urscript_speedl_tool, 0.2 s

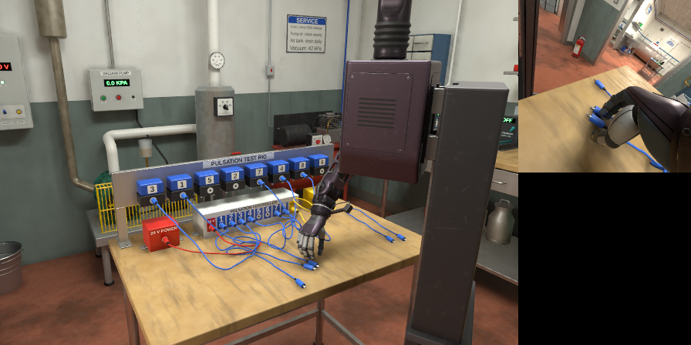R 173 560 1020, 6 98 -18, -69 -8 -72, 28, tips 13 19 104, 18 59 105, 3 60 105, -11 60 102, -23 62 92. Base. Camera 1414, 0 28 96, 100 0 0

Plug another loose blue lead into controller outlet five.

speedl(in_tool([-0.014, 0.030, 0.064, 0.02, 0.05, 0.00]), a=5)
rq_move(166)
set_thumb([0.000, 0.000, 0.000])
set_index([0.000, 0.000, 0.000])
set_middle([0.000, 0.000, 0.000])
set_ring([0.000, 0.000, 0.000])
set_little([0.000, 0.000, 0.000])
set_base([0.000, 0.000, 0.00])
